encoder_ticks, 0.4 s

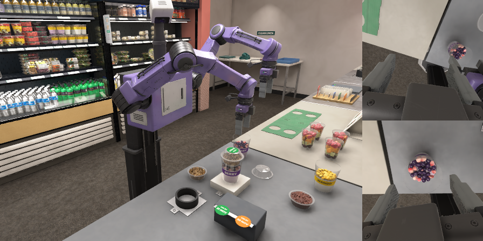R joints 133 -16 51 79 -11 -73 82, 437 119 148, 0 0 -100, 2 -100 0, 94. L joints 164 31 18 100 -8 -90 48, 480 280 291, 0 0 -100, 0 -100 0, 94. Torso joints 767. Base. Camera 797 -885 589, -54 76 -36, 82 58 -1
3557,1869,2625,2949,1924,1220,2978,94,3915,2397,2258,3185,1957,1020,2598,94,767,0,0,2048

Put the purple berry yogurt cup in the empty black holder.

3537,1860,2612,2950,1907,1248,2970,94,3915,2397,2259,3185,1957,1020,2598,94,766,0,0,2048
